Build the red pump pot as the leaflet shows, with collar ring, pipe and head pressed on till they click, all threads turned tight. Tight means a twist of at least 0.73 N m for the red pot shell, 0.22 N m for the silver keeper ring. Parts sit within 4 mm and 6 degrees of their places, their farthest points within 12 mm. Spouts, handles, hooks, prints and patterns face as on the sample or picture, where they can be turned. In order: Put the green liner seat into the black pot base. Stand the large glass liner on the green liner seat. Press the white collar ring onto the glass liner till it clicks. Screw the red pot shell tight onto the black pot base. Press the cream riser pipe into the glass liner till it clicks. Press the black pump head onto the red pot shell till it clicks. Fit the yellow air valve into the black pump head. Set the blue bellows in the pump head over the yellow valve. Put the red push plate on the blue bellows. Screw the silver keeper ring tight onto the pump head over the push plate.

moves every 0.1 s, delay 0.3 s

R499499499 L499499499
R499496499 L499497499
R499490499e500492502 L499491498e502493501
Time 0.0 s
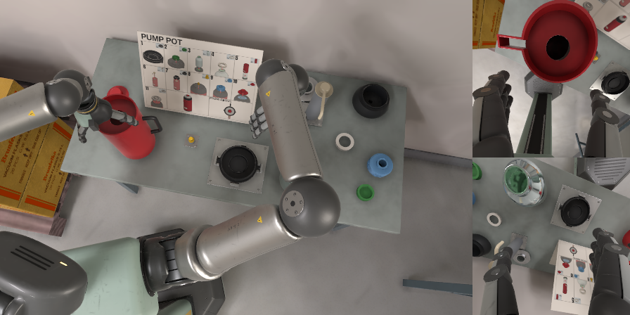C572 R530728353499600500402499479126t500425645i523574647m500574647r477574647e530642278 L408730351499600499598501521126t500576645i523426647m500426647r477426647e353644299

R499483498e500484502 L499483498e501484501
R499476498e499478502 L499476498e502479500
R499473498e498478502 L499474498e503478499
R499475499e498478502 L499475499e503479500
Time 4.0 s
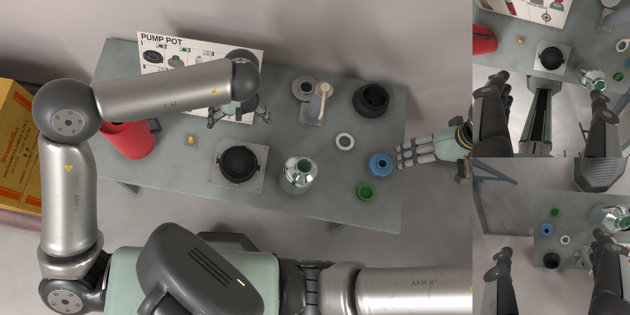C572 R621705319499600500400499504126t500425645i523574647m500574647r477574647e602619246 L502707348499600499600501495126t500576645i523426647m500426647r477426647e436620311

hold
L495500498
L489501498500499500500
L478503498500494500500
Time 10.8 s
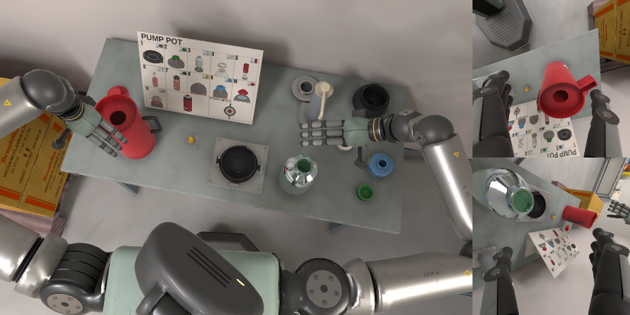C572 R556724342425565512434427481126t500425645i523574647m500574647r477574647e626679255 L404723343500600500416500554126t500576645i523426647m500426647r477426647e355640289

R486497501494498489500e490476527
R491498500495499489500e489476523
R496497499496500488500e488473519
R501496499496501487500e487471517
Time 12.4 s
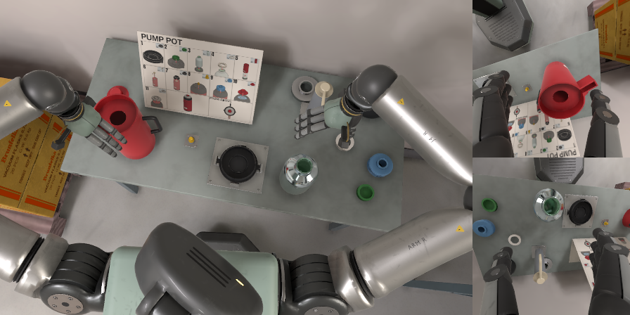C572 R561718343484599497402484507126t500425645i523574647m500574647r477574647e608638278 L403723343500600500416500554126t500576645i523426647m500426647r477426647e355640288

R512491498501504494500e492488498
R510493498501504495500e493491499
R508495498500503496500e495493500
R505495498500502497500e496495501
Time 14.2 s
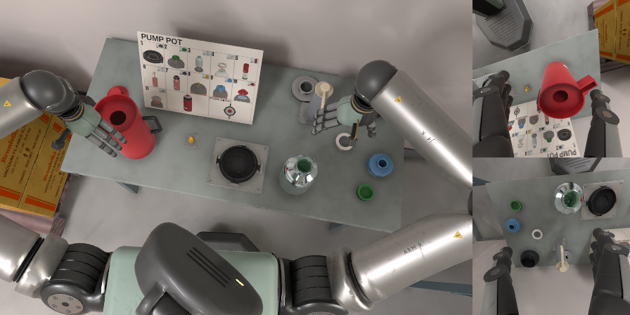C572 R571712342500600500402500519126t500425645i523574647m500574647r477574647e602628275 L403723343500600500416500554126t500576645i523426647m500426647r477426647e355640288

R513520492t500510500i500490500m500490500r500490500
R518529489t500510500i500490500m500490500r500490500e520526496
R522535486t500508500i500490500m500490500r500490500
R525540485t500506499i500489499m500489499r500489499
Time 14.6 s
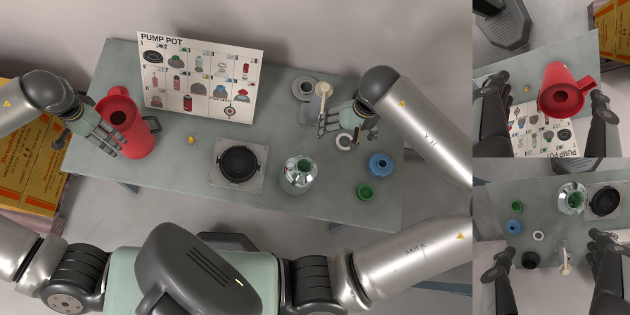C572 R574716341500600500402500519117t500432645i523566647m500566647r477566647e604630274 L403723343500600500416500554126t500576645i523426647m500426647r477426647e355640288

R525541484t500506499i500489499m500489499r500489499
R525542484t500506500i500490500m500490500r500490500
R525542484500499500500t500508499i500496500m500496500r500496500
R526542484t500509499i500497500m500497500r500497500
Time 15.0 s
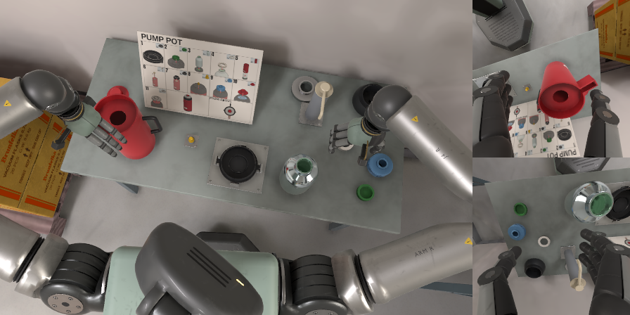C572 R584732336500600500402500519094t500441645i523553647m500553647r477553647e613642271 L403723343500600500416500554126t500576645i523426647m500426647r477426647e355640288

R525542485t500502500i500498500m500498500r500498500e514539486
R524542485t500511501i500491500m500491500r500491500e512540485
R524543484t500501500i500499500m500499500r500499500e509537485
R525542485t500503500e506529486
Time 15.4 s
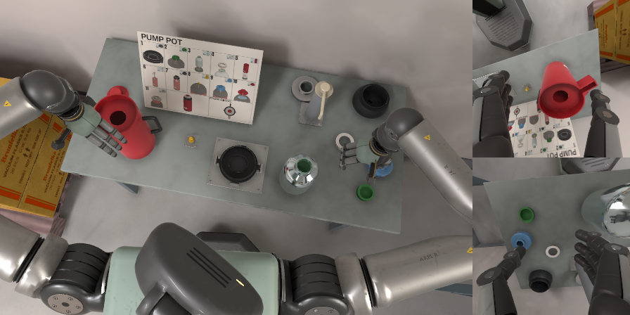C572 R595751329499600500402499518080t500449645i523546646m500546646r477546646e621657265 L403723343500600500416500554126t500576645i523426647m500426647r477426647e355640288

R524542485t500501499e504524488
R522540486t500501500e503520491
R520538487e502515494
R516531490e501511497 Le501500502
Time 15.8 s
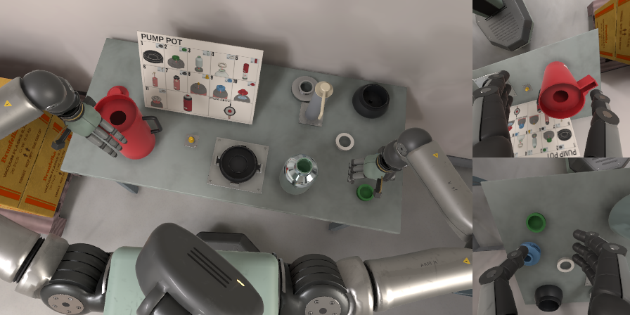C572 R606770323499600500402499519074t500452645i523544646m500544646r477544646e625673258 L404723343500600500416500554126t500576645i523426647m500426647r477426647e355640288

R511525493e499507500
R506518495e499504503
R502511498e499503503 Le501497500
hold
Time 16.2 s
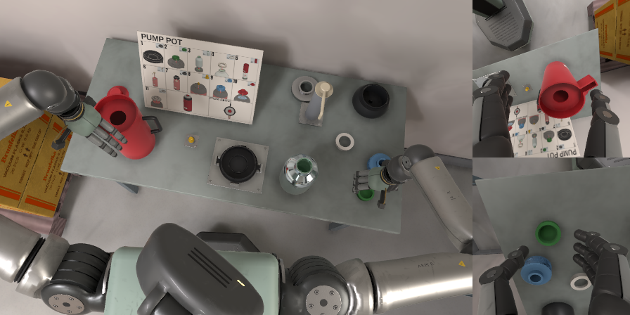C572 R615786319499600500402499519074t500453645i523545646m500545646r477545646e626680254 L404723343500600500416500554126t500576645i523426647m500426647r477426647e355640288

hold
hold
R499499499
hold
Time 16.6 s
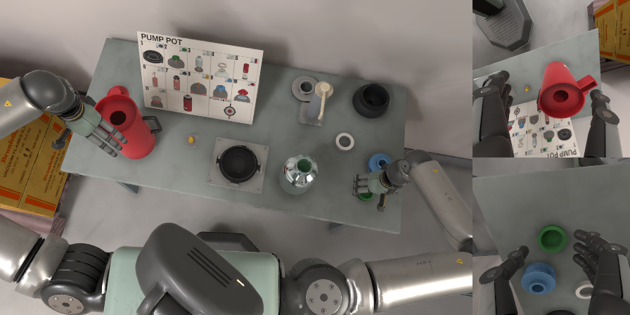C572 R616791318500600500402500519074t500453645i523545646m500545646r477545646e626681255 L404723343500600500416500554126t500576645i523426647m500426647r477426647e355640288

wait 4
R498503499
R498508499500500501500
R498514499
R499517499500500501500
R500514499
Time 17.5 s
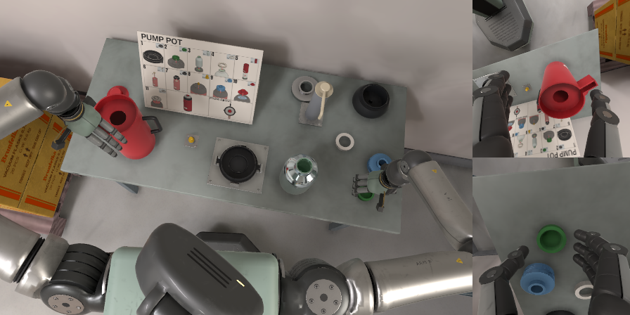C572 R615792318499600500402499519074t500453645i523545646m500545646r477545646e626682255 L404723343500600500416500554126t500576645i523426647m500426647r477426647e355640288

R500510499
hold
hold
R499499500
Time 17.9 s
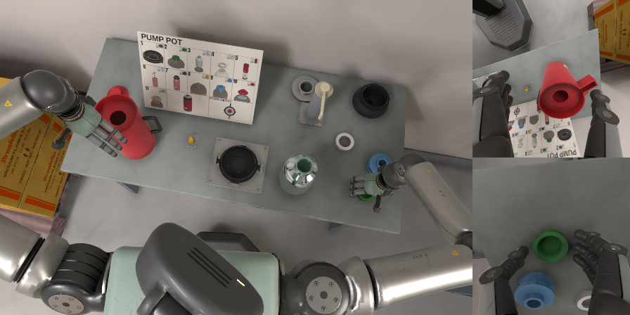C572 R615798318498600500402498519074t500453645i523545646m500545646r477545646e625682258 L404723343500600500416500554126t500576645i523426647m500426647r477426647e355640288

hold
Rt500501500i500498500m500498500r500498500
Rt500505500i500494500m500494500r500494500
Rt500508500i500491500m500491500r500491500
Rt500511500i500489500m500489500r500489500
Rt500511500i500489500m500489500r500489500
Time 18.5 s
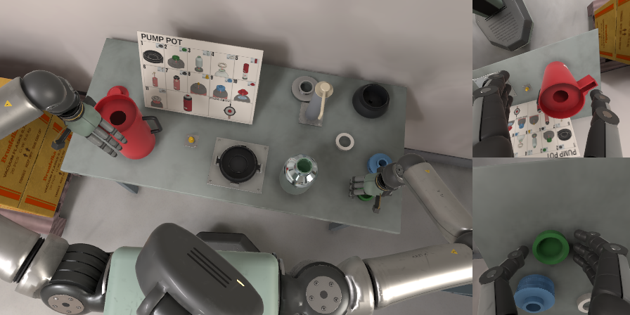C572 R615799318498600500402498519074t500453645i523545646m500545646r477545646e625683259 L404723343500600500416500554126t500576645i523426647m500426647r477426647e355640288

Rt500512500i500495500m500495500r500495500
Rt500499500i500495500m500501500r500495500
Rt500502499i500499500m500497500r500499500
Rt500508498i500496499m500492499r500496499
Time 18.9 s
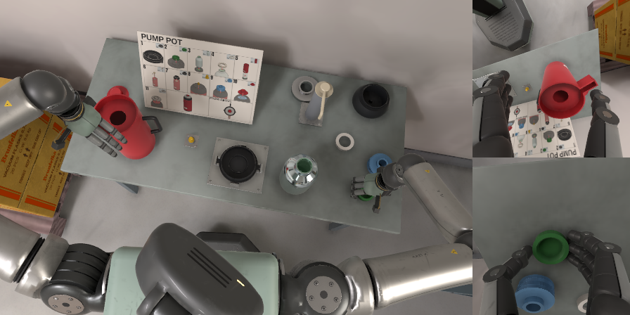C572 R615799318498600500402498519057t500461645i523533646m500535647r477533646e625683259 L404723343500600500416500554126t500576645i523426647m500426647r477426647e355640288

Rt500516497i500494499m500489499r500494499
Rt500517496i500493498m500488498r500493498
Rt500517497i500492499m500486498r500492499
hold
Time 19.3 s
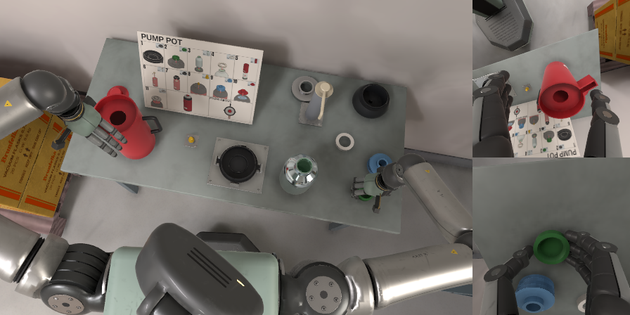C572 R615799318498600500402498519056t500463645i523530646m500537647r477530646e625683259 L404723343500600500416500554126t500576645i523426647m500426647r477426647e355640288

hold
R499494499
R499488499
R497480503
R492474506
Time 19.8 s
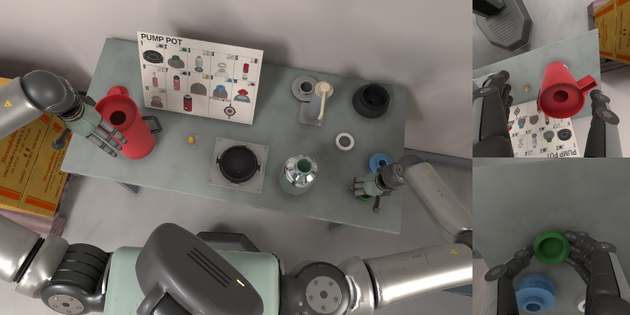C572 R615799318498600500402498519054t500464645i523528646m500536647r477528646e625683259 L404723343500600500416500554126t500576645i523426647m500426647r477426647e355640288

R484469514
R477467522
R470467529
R467470531
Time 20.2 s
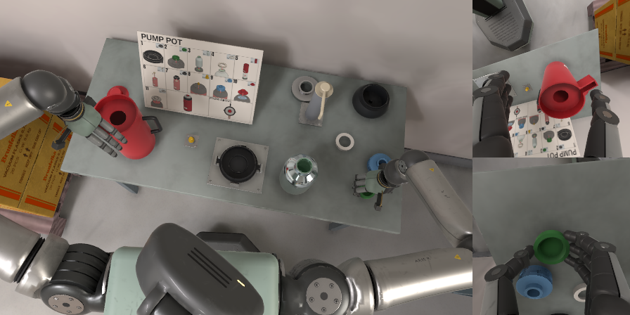C572 R614793319498600500402498519054t500464645i523528646m500536647r477528646e626682256 L404723343500600500416500554126t500576645i523426647m500426647r477426647e355640288

R464472534
R464473534
R462475534
R460477533e481485540
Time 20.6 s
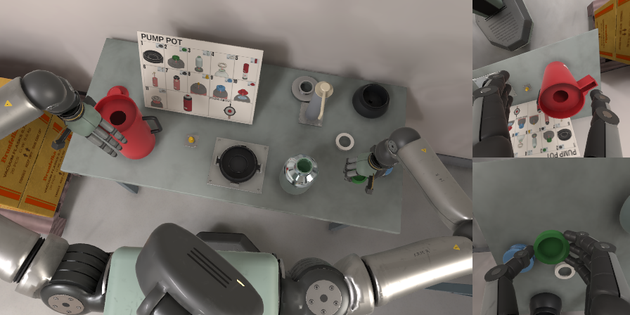C572 R602778331498600500402498519054t500464645i523528646m500536647r477528646e624678266 L404723343500600500416500554126t500576645i523426647m500426647r477426647e355640288

R458481530e477484541
R455484527e475480538
R450488522501500500500e473483536
R448492516e473491533
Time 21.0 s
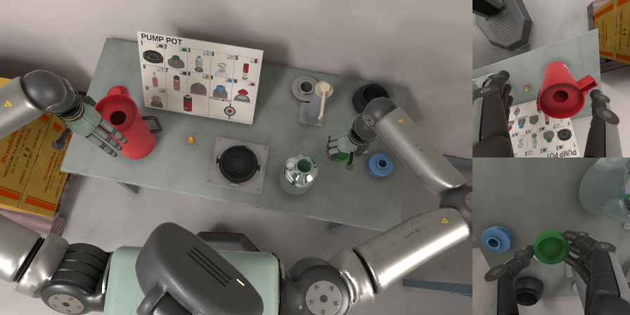C572 R585768346498600500402498518054t500464645i523528646m500536647r477528646e617673283 L404723343500600500416500554126t500576645i523426647m500426647r477426647e355640288

R446498509e473497531
R446504504e473501529
R446508498e473505527
R447511493e473507525
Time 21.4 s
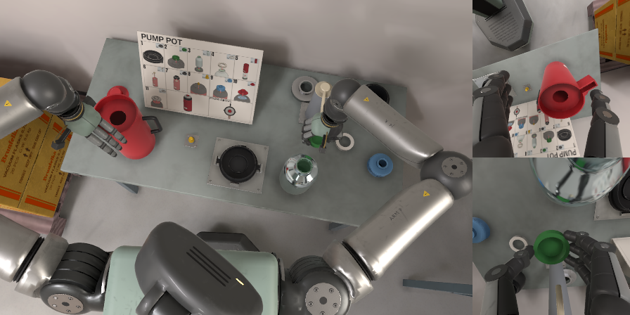C572 R564763356498600500402498519054t500464645i523528646m500536647r477528646e605666299 L403723343500600500416500554126t500576645i523426647m500426647r477426647e355640288

R448514489e473508523
R449517486e472510522
R451518485
R451519486
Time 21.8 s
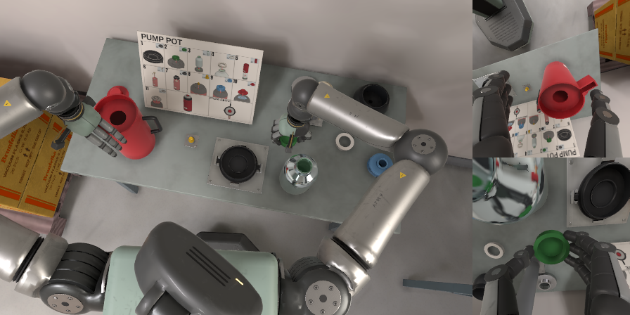C572 R543765356498600500402498519054t500464645i523528646m500536647r477528646e593667311 L403723343500600500416500554126t500576645i523426647m500426647r477426647e355639288

R454521487
R458521487
R466519489
R476517492501500500500e477511509
